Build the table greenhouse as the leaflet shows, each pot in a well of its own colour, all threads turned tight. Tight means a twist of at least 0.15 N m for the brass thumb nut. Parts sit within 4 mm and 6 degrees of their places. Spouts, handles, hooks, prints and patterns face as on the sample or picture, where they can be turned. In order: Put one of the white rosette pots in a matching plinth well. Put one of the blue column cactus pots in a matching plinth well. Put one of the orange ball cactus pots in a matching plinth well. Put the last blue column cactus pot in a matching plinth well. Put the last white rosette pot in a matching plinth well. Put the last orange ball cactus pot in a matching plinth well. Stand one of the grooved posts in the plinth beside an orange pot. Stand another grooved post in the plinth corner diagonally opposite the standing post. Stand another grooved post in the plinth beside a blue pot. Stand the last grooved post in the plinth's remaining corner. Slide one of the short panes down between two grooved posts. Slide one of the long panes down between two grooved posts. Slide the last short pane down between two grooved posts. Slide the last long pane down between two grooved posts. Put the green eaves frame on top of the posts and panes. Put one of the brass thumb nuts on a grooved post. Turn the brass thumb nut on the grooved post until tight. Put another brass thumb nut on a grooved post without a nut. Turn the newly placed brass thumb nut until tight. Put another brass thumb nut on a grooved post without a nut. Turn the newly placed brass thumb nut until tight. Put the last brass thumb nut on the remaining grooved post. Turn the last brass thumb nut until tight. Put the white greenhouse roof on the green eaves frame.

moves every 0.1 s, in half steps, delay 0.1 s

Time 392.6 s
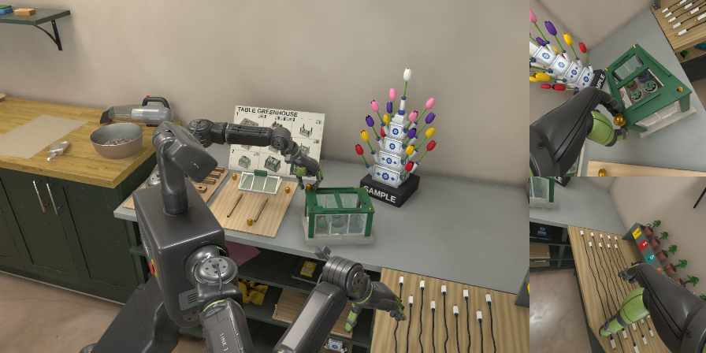C532 R558705417499600500590501544096t515488623i521606624m504606625r487607622l472604602e491685353 L537728590499600500402499479028t515475625i523432626m506431626r490458561l479462557e439677603

L500498500498408499500r500500502
L500498500498400499500r500500502l500500501
L500500500500392500500r500500502l500500501e577480468
L499500502500390500500
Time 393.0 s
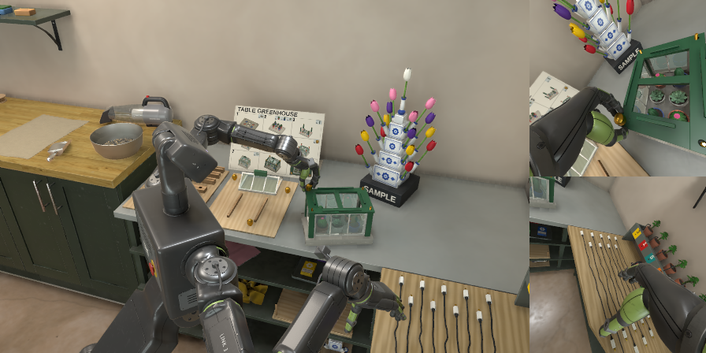C532 R558705417499600500590501545096t515488623i521606624m504606625r487607622l472604602e491685353 L537728590499600500441499420028t515475625i523432626m506431626r490458564l479462558e451672599

L499498502500390500500r500501501l500499501
L500498500499390502500r500501501e592498443
L498500499499390502500e588492435
L496500498499390502500r500501501e581480428
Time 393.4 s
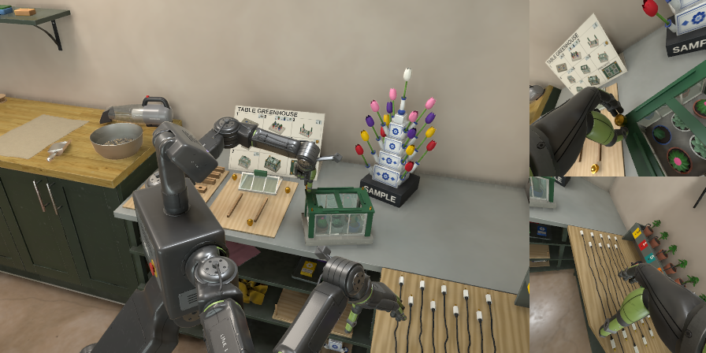C532 R558705417499600500590501544096t515488623i521606624m504606625r487607622l472604602e491685353 L537728591500600500518500402028t515475625i523432626m506431626r490459565l478461559e469670587

L498498499499390502500e575484421
L497496501500398500500e569496425
L498498499500438500500
L497498501498478499500
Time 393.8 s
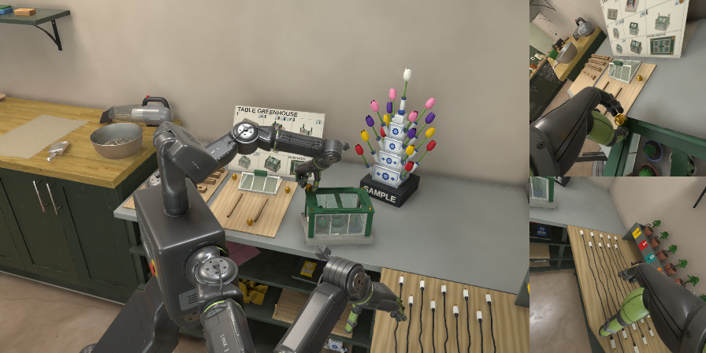C532 R558705417499600500590501544096t515488623i521606624m504606625r487607622l472604602e491685353 L538728591499600501576501435028t515475625i523432626m506431626r490460566l478461559e482669573

hold
hold
L499498502500506500500t500494500i500505500m500506500
L501498503500518500500
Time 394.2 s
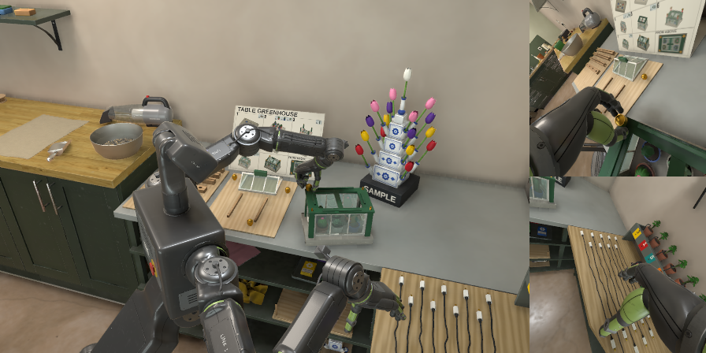C532 R558705417499600500590501545096t515488623i521606624m504606625r487607622l472604602e491685353 L537728591499600500576501435026t515474625i523433626m506433626r490460566l478461559e482669574

L499498502501554498500t500498500i500501500m500501500
L497498503501588498500t500495498i500503499m500502498r500500499l501500499e446458545
L496498500501604498500t500494498r500500497l501500497
L494498499500610500500i500503499m500503499
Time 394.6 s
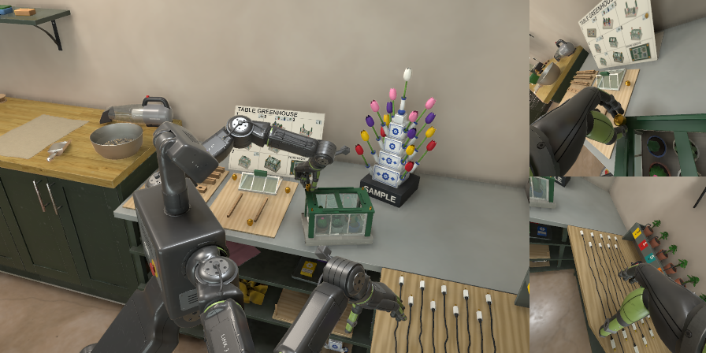C532 R558705417499600500590501544096t515488623i521606624m504606625r487607622l472604602e491685353 L538728591500600500530500405018t516469624i523437625m506436625r490460565l479461558e472662582

L494498498500610500500r500500497l500500497e420480555
L496498498500608500500r500500497l500500498
L496498498500610500500l500499498
L496496500501608498500m500503499r500499498l500499498e412512547
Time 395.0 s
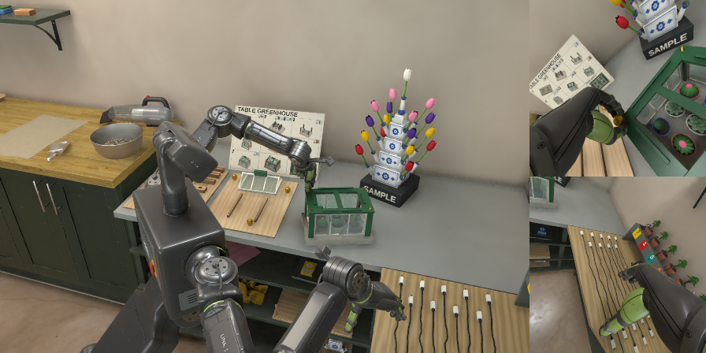C532 R558705417499600500590501545096t515488623i521606624m504606625r487607622l472604602e491685353 L537729590498600500450499414018t516469624i523437625m506436625r490460561l479460555e454661594

L496496500501602498500
L496496500500596500500
L497496503498588499500t499496499r500499499
L498496504498580499500
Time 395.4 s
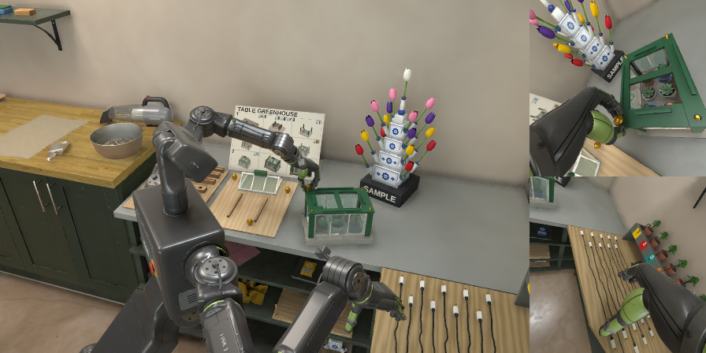C532 R558705417499600500590501545096t515488623i521606624m504606625r487607622l472604602e491685353 L536728590499600501408499461018t516469624i524437625m506436625r490459560l479460554e443664600

L498496504498574499500e485524511
L501496503498572499500
L501496503501574498500e509554508
L499498502501574498500e519568506
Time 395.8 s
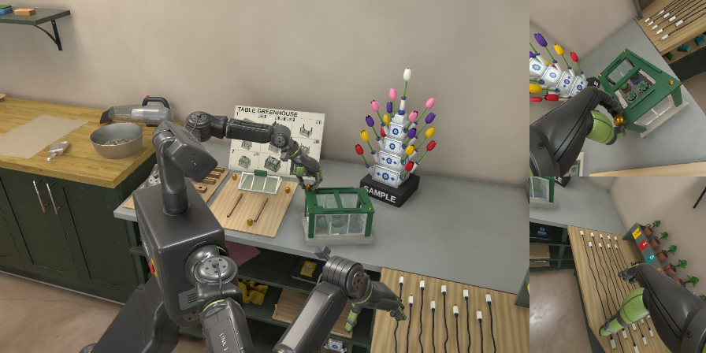C532 R558705417499600500590501544096t515488623i521606624m504606625r487607622l472604602e491685353 L537728590499600500403499523018t516469624i524437625m506436625r490459559l479460554e439674603

L497498503500580500500e540572498
L497498503500592500500
L497498501500600500500
L498498499501604498500
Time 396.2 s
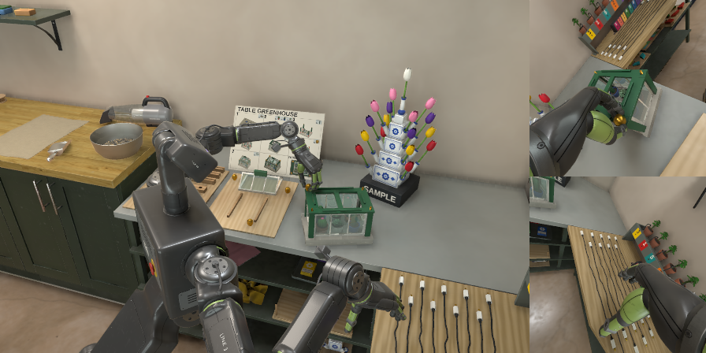C532 R558705417499600500590501544096t515488623i521606624m504606625r487607622l472604602e491685353 L537728591499600500437499577018t516469624i524437625m506436625r490459559l479460554e451685600

L498498499501586498500
L498498499500544500500
L497498501502512501500
Lt498497499
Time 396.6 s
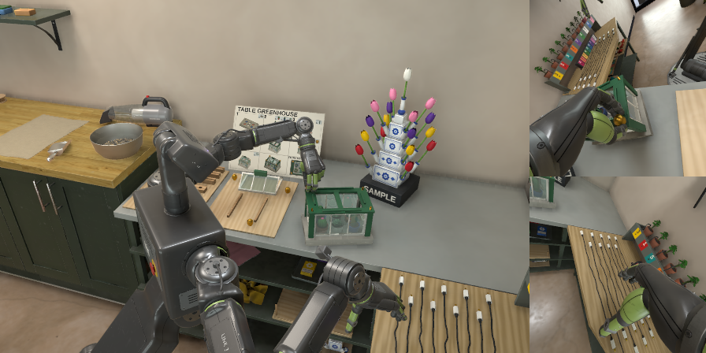C532 R558705417499600500590501545096t515488623i521606624m504606625r487607622l472604602e491685353 L537728591500600499471500596018t516469624i523437625m506436625r490459559l479460554e463686594

Lm500502499
L497498501r500500501l500500501
Lt499498500i500501500m500502500
L499496502500494500500t500499500m500501500l501500500
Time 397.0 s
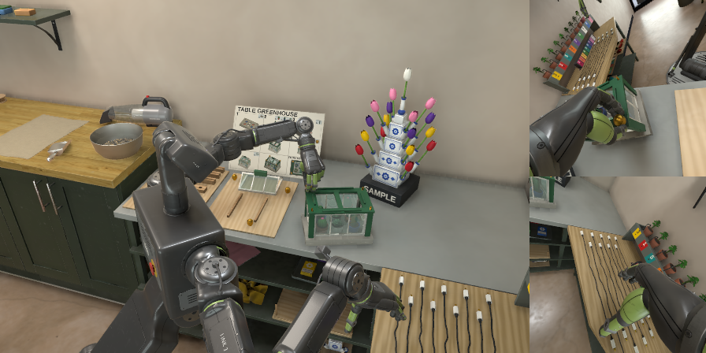C532 R558705417499600500590501545096t515488623i521606624m504606625r487607622l472604602e491685352 L537728591499600500471500596018t515469624i523437625m506436625r490459560l478460554e463686594

L499496502500484500500t500501500i500499500m500499500r500500499l500500499
L497498501500452500500t500503500i500497500m500497500
L497498501500416500500i500496500m500497500e411500545
L496498500500402500500t500502500
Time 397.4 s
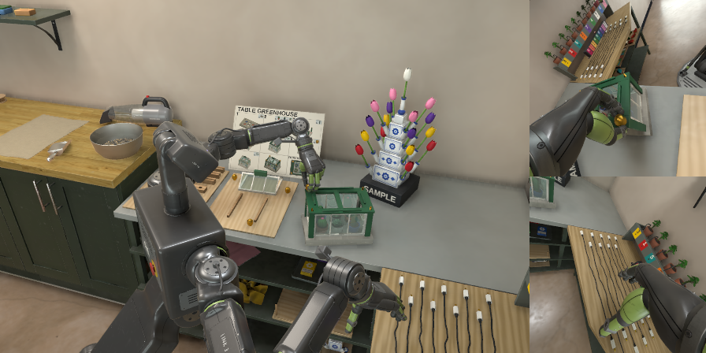C532 R558705417499600500590501545096t515488623i521606624m504606625r487607622l472604602e491685353 L537728591499600500440499580024t515472624i524435625m506433625r490459559l478460553e453686599

L496498500501404498500e420476529
L498496499501410498500t500501500r500500502l500500502
L499496497499414497500t500502500i500499500r500500503l501501504
L499498497498418499500r500500503e472470503
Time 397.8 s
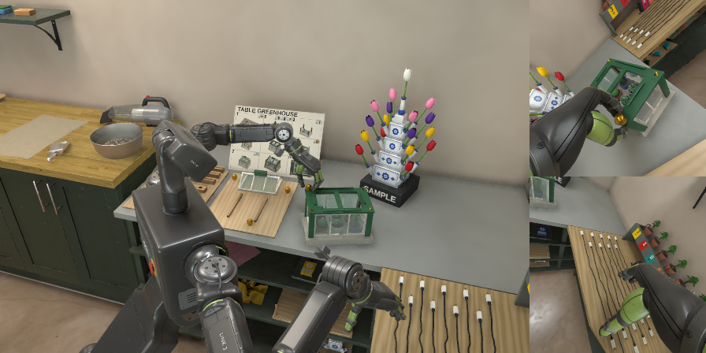C532 R558705417499600500590501544096t515488623i521606624m504606625r487607622l472604602e491684352 L537728591499600501403499524026t515473624i524433625m506432625r490459561l478460555e439681604

L499498497498418499500
L498498499500418500500r500500502l500500502e505464493
L498498499500416500500
L500498500500408500500i500499500m500499500r500500502l500500502
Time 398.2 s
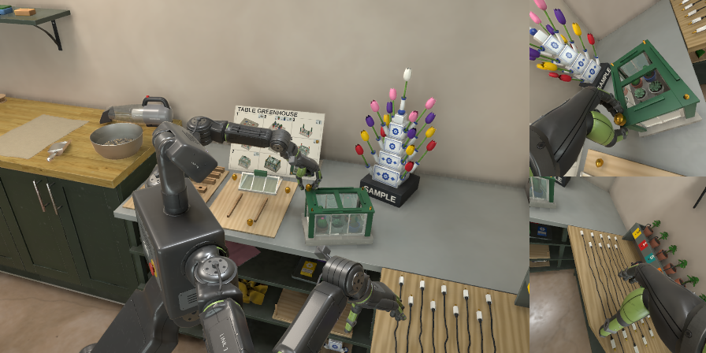C532 R558705417499600500590501544096t515488623i521606624m504606625r487607622l472604602e491685353 L536728590499600501404499472027t515474624i524432625m506432625r490459563l479461558e439675603

L500498500498398499500e560474476
L500498500498392499500r500501502
L499498502500392500500
L500500500500390500500
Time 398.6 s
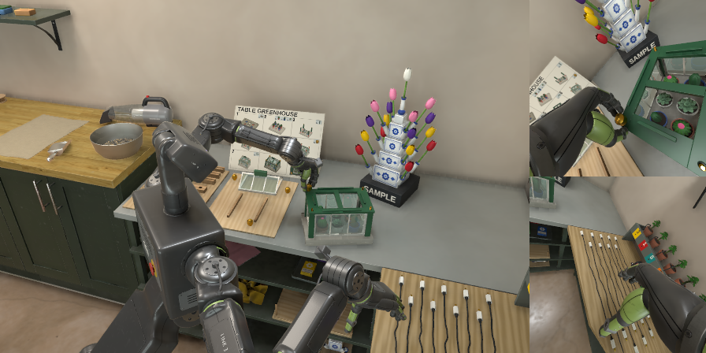C532 R558705417499600500590501545096t515488623i521606624m504606625r487607622l472604602e491685353 L537728590500600500458500409028t515475624i524431625m506431625r491460566l479461560e455670596

L500500500499390502500e591500445
L498500499499390502500e587500439
L496500498499390502500e583488429
L496502498499390502500e578484420
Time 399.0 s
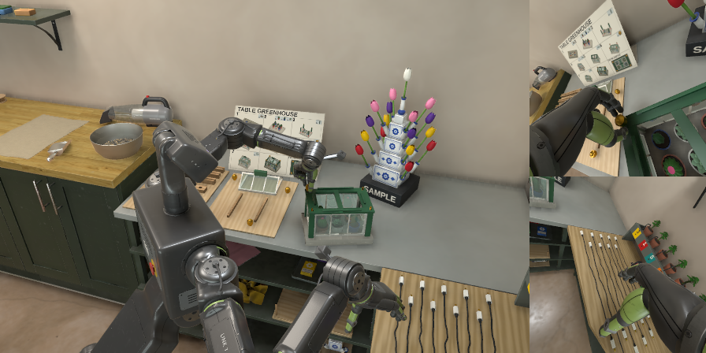C532 R558705417499600500590501545096t515488623i521606624m504606625r487607622l472604602e491685353 L537728591500600500528500404028t515475624i524431625m506431625r491460566l479461560e469670587

L497496501500398500500
L497494501498436499500
L497500501498476499500e516506483
hold
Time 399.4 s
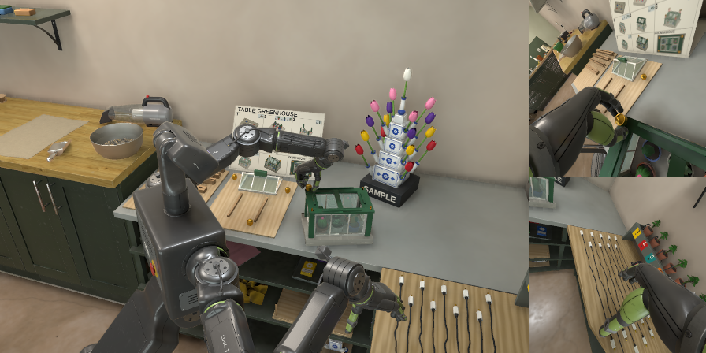C532 R558705417499600500590501545096t515488623i521606624m504606625r487607622l472604602e491685353 L537728590499600500577500437028t515475624i524431625m506431625r491460566l479461560e482670574

hold
L499500502500508500500t500495500i500504500m500505500
L501500503500518500500
L501498503500554500500t500495500m500505500
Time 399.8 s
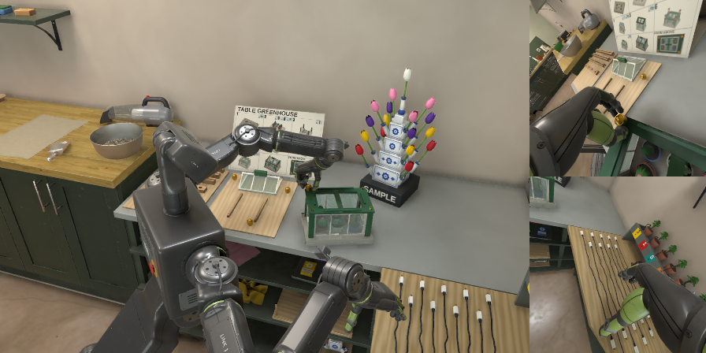C532 R558705417499600500590501544096t515488623i521606624m504606625r487607622l472604602e491685353 L538728591499600500573501432022t515471624i524434625m506435626r491460566l479461560e481669574

L497498501500590500500t500499500m500501500
L496496500501606498500t500497499m500502499r500500499l500500499e431462555
L496498500501608498500t500495499i500501500m500503499r500500497l500500497
L496498500500610500500i500502500e420480555
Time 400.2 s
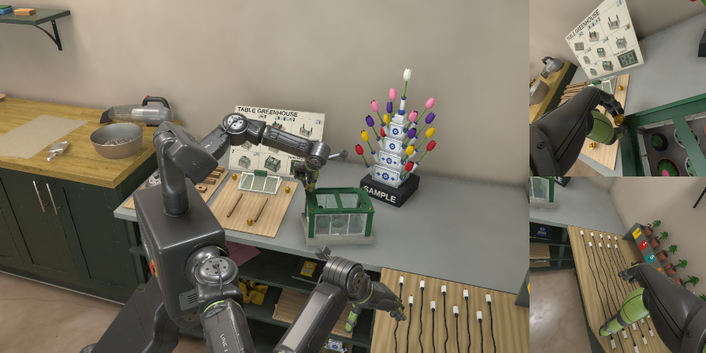C532 R558705417499600500590501545096t515488623i521606624m504606625r487607622l472604602e491685353 L537728591499600500509500400019t515470624i524435625m506436625r491460565l479461558e468662586

L496498500500610500500t500495499m500503499r500500497l501500497
L494498499500608500500i500502500m500504499r500500497l501499498
L494498499500606500500t500495499l500499498e413514546
L496498500500602500500t499495499r499499498l500499498
